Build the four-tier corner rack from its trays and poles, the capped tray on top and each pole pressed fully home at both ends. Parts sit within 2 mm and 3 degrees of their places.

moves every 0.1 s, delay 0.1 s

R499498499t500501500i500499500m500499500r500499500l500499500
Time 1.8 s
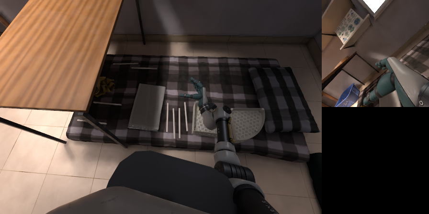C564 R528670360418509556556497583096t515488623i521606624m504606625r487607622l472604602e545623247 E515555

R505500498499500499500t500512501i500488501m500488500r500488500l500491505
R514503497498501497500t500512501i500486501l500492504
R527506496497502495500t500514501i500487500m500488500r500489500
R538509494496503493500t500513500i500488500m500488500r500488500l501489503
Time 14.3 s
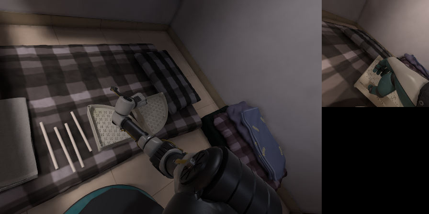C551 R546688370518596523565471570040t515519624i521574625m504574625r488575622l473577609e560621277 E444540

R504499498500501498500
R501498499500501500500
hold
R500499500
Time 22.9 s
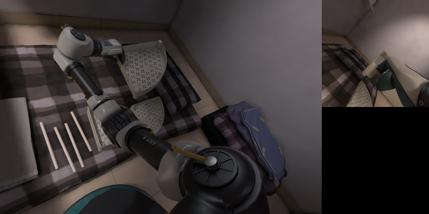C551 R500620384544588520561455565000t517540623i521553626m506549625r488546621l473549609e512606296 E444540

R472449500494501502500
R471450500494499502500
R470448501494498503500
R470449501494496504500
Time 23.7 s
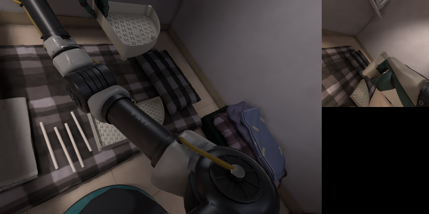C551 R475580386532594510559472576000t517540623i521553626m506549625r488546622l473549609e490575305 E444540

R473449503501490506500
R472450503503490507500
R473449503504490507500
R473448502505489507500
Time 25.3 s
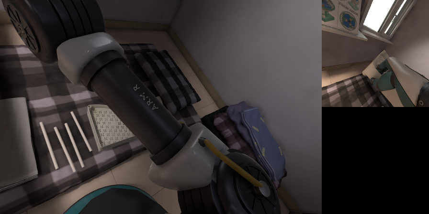C551 R446530390497593536536467588000t517541623i521553626m506549625r488546621l473549609e479542302 E444540

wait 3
R501498498
hold
hold
B500500502
B501501507
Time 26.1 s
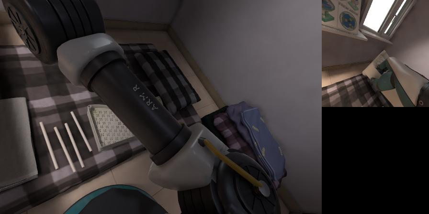C551 R446530390497593536536467588000t517541623i521553626m506549625r488546621l473549609e479542303 E444540

B503502516
R499498497 B505503524
B507504533
B508506540
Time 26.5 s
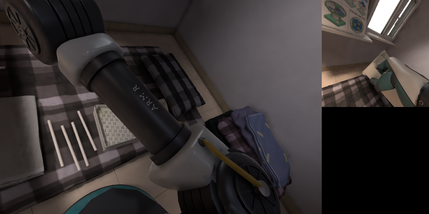C551 R446530390497593536536467588000t517541623i521553626m506549625r488546621l473549609e479542302 E444540

B509507548
B511508555
R501497498 B512508562
B513509567
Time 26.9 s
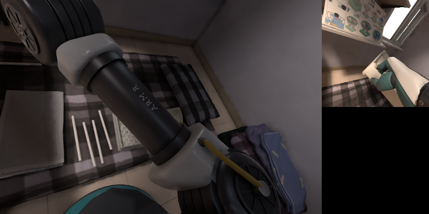C551 R446530390497593536536467588000t517541623i521553626m506549625r488546621l473549609e479542302 E444540

B513510571
B514511576
B515511579
B516512583
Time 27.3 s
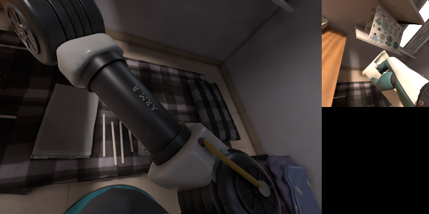C551 R446530390497593536536467588000t517541623i521553626m506549625r488546621l473549609e479542302 E444540

B516512584
B516512586
B516512586
B516512585
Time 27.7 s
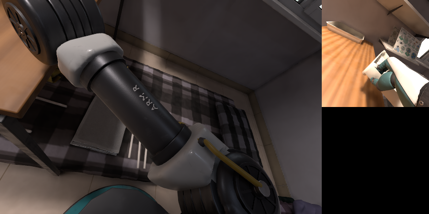C551 R446530390497593536536467588000t517541623i521553626m506549625r488546621l473549609e479542302 E444540

B516512582
B515511581
B514511578
B514510574
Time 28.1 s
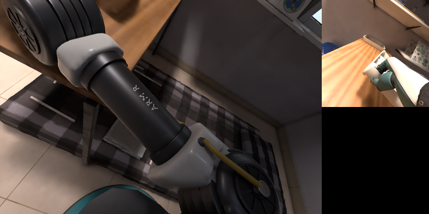C551 R446530390497593536536467588000t517541623i521553626m506549625r488546621l473549609e479542302 E444540

B513510568
B512509563
B511508557
B510506551
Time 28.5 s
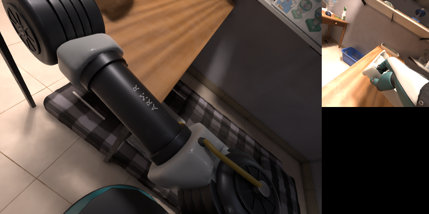C551 R446530390497593536536467588000t517541623i521553626m506549625r488546621l473549609e480542302 E444540

B508505543
B507505536
B505504528
B504503519
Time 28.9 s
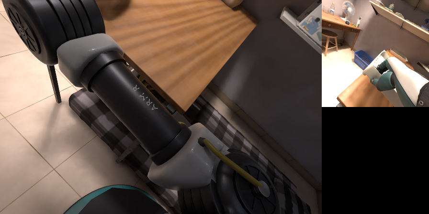C551 R446530390497593536536467588000t517541623i521553626m506549625r488546621l473549609e480542303 E444540

B502501510
hold
hold
hold
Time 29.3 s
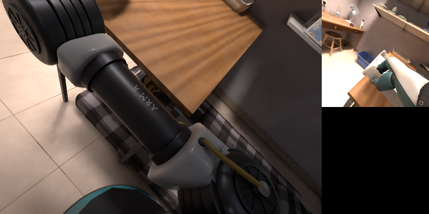C551 R446530390497593536536467588000t517541623i521553626m506549625r488546621l473549609e479542303 E444540

hold
hold
hold
hold
E503493
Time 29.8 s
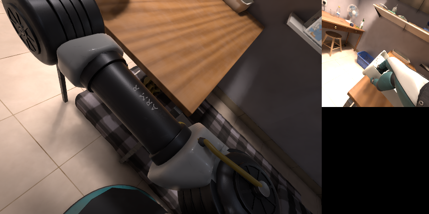C551 R446530390497593536536467588000t517541623i521553626m506549625r488546621l473549609e479542302 E444540

E513471
E527438
E542405
E551383
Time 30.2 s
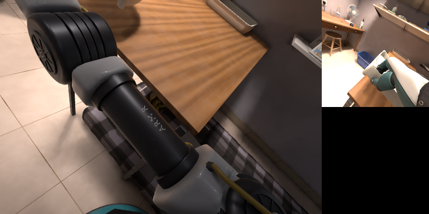C544 R462532391500593536543467584000t517541623i521553626m506549625r488546621l473549609e487545301 E449529

E554377
E547391
E534421
hold
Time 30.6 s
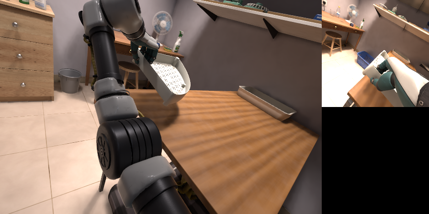C525 R498540390507593535559467574000t517541623i521553626m506549625r488546621l473549609e505553297 E461502

hold
hold
hold
hold
hold
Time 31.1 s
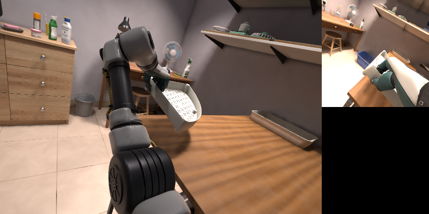C522 R503542390508593535561467572000t517541623i521553626m506549625r488546621l473549609e508554297 E462498

hold
R506503498498502498500
R512508497496503495500
R519515496494505493500
R523518495492506492500
R526522495491507491500
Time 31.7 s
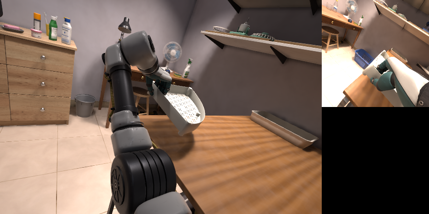C522 R509547389516595528563468571000t517541623i521553626m506549625r488546621l473549609e510557298 E462498

R525524494491507491500
R517528495494505494500
R510529496497503497500
R504529497
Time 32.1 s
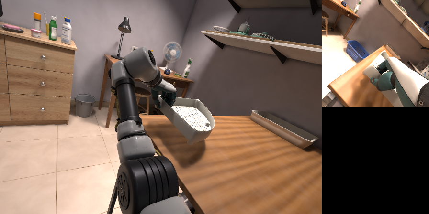C522 R518558387526595516566470569000t517541623i521553626m506549625r488546621l473549609e512565299 E462498

R501526498
R499519498500500499500
R499512498
R500507498
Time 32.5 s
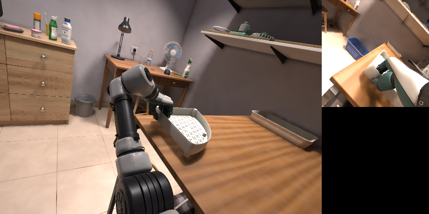C522 R519569387527595515566470569000t517541623i521553626m506549625r488546622l473549609e513572298 E462498

R500505498
R500503499
hold
hold
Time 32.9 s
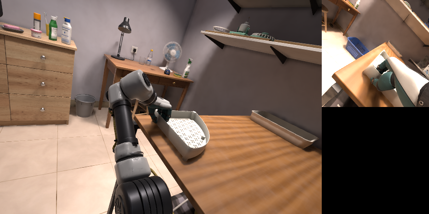C522 R519572387527595515566470569000t517541623i521553626m506549625r488546622l473549609e513574298 E462498

R500497498
hold
R500499498
R500500498
hold
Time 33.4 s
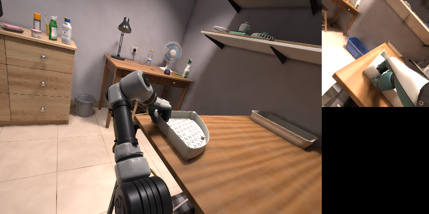C522 R519572387527595516566470569000t517541623i521553626m506549625r488546622l473549609e513574298 E462498

hold
Rt501517493i499489495m500495497r500499499
Rt500499500i500499500m500499500r500499500
Rt500498500i500502500m500502500r500502500l500502500
Rt499496500i500504500m500504500r500504500l499504500
R500499499500500500500t499490500i500513501m501513500r500514500l499514501
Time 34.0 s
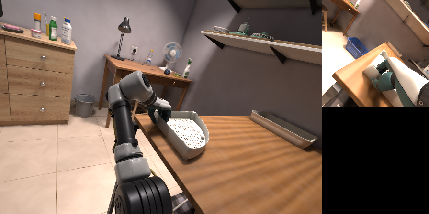C522 R519572387528595515566470569001t518538624i522556626m506552626r488549621l473550609e513574298 E462498

Rt498477500i499521499m500523500r500529502l500525501
Rt498484500i499515499m499518499r500522500l500521500
R500497498t499492500m498510499
Ri500501500l500505499
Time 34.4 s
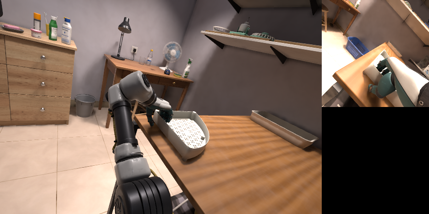C522 R519572387527595515566470569040t515519624i521575625m505573625r487574622l472575609e513574298 E462498

hold
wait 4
R500492498t499500500
R500482498
R499469498
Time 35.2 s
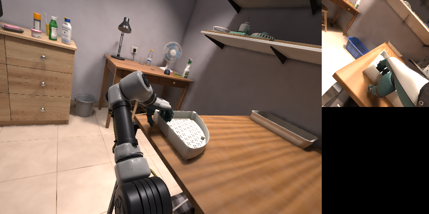C522 R519571387527595515566470569040t515519624i521575625m504574625r487574622l472577609e513572298 E462498

R498461497
R499460497
R499466497
R500477498
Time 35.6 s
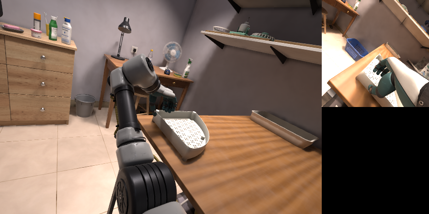C522 R518557387527595515566470569040t515519624i521575625m504574625r487574622l472577609e512560299 E462498

hold
R500496499
hold
hold
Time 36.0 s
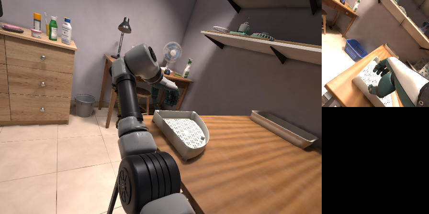C522 R518553387527595515566470569040t515519624i521575625m504574625r487574622l472577609e512557299 E462498

R499490499503499500500
R498482501506498499500
R496472503509497498500
R495466504511496498500
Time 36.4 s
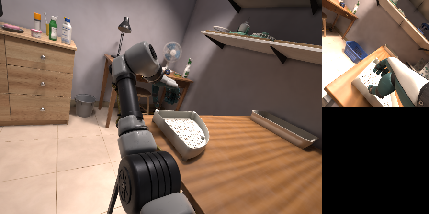C522 R517548388528594521564466568040t515519624i521575625m504574625r487574622l472577609e511556299 E462498

R495460504513495500500
R494461504514495501500
R495466504513494502500
R497472503510493503500
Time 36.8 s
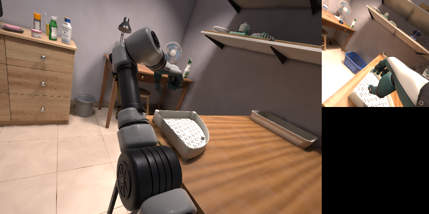C522 R515533391526588539560453565040t515519624i521575625m504574625r487575622l472577609e510553298 E462498

R499477502507493502500
R500480500505495500500
R500487498
R500494498502499500500
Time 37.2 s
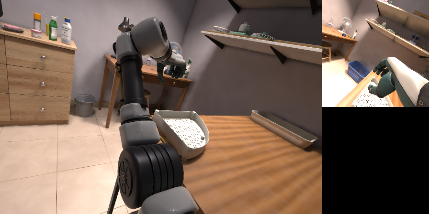C522 R514525393521585549555448566040t515519624i521575625m504574625r487575622l472577609e511552299 E462498

R500498498501500500500
hold
hold
B498500495
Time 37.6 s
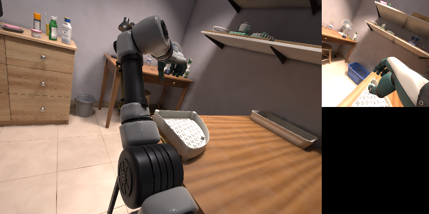C522 R514524393521584550555448565040t515519624i521575625m504574625r487575622l472577609e511552299 E462498

B495499485
B492498474
B488497463
B485497453
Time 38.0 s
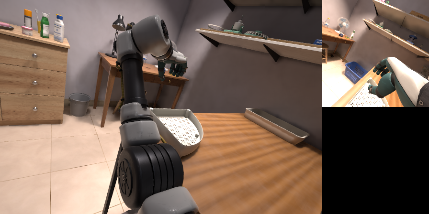C522 R515524393521584550555448565040t515519624i521575625m504574625r487575622l472577609e514552298 E462498

B482497444
B479497437
B477497430
B475496424
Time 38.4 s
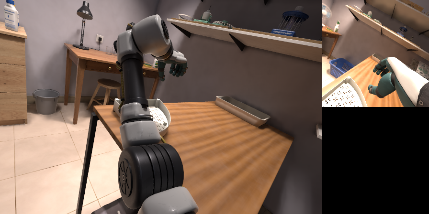C522 R515524393521584550555448565040t515519624i521575625m504574625r487575622l472577609e515552298 E462498

B474496420
B474496418
B473496417
B473496418
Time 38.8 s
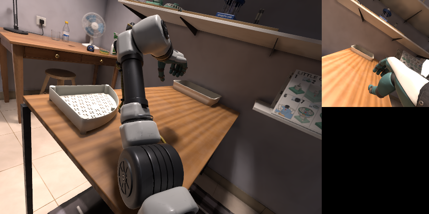C522 R514524393521584550555448565040t515519624i521575625m504574625r487575622l472577609e515552298 E462498

B474496421
B476497424
B477497429
B479497436
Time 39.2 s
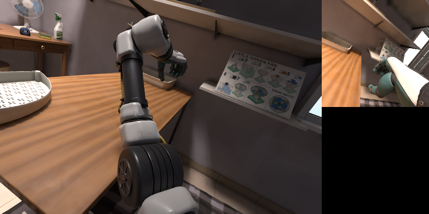C522 R514524393521584550555448565040t515519624i521575625m504574625r487575622l472577609e514552298 E462498

B482497444
B485497453
B488498462
B491498473
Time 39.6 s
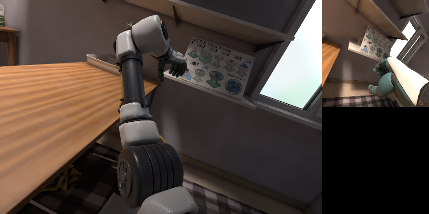C522 R514525393521584550555448565040t515519624i521575625m504574625r487575622l472577609e512552298 E462498

B495499484
B498499493
B500498492
B500495484
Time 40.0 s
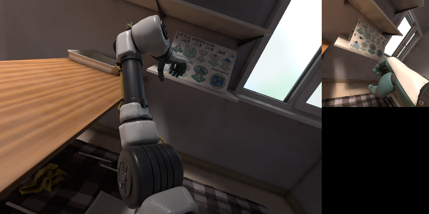C522 R514525393521584550555448565040t515519624i521575625m504574625r487575622l472577609e511552299 E462498

B499492473
B499488462
B498485452
R501498499 B498482444
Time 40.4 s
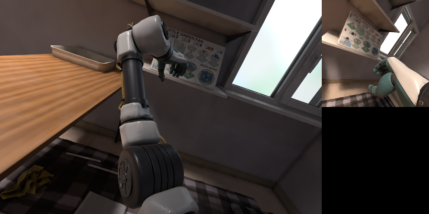C522 R515524393521584550555448565040t515519624i521575625m504574625r487575622l472577609e514552300 E462498

B497480436
B497479430
B496478424
B496476420
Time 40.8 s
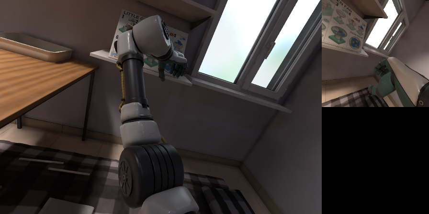C522 R515524393521584550555448565040t515519624i521575625m504574625r487575622l472577609e516552300 E462498

B496475417
B496475417
B496475418
B496475420
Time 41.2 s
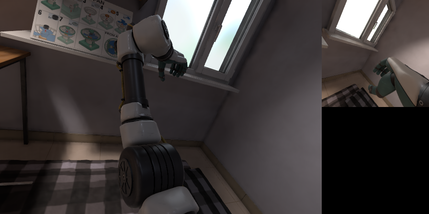C522 R515524393521584550555448565040t515519624i521575625m504574625r487575622l472577609e516552300 E462498

B497476423
B497478428
B497481435
B497483443
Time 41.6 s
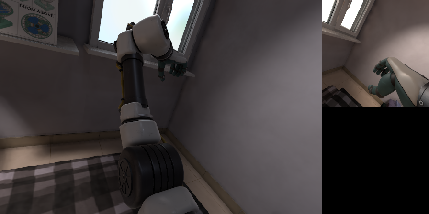C522 R515524393521584550555448565040t515519624i521575625m504574625r487575622l472577609e514552299 E462498

B498485450
B499488460
B499491470
B499494481
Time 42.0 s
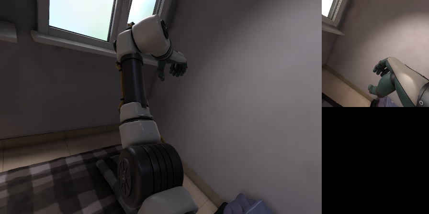C522 R514524393521584550555448565040t515519624i521575625m504574625r487575622l472577609e512552299 E462498

B500497491
hold
hold
hold
